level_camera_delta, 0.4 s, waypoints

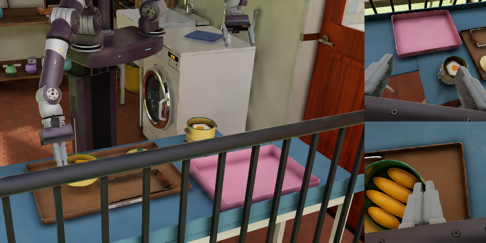R -337 724 1160, 25 87 -43, -86 -1 -51, 5. L 255 444 1698, 10 64 -76, -100 6 -8, 94. Base. Camera 851, 2 43 90, 100 -6 0

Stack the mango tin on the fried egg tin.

R604449594500481499495 L500500500
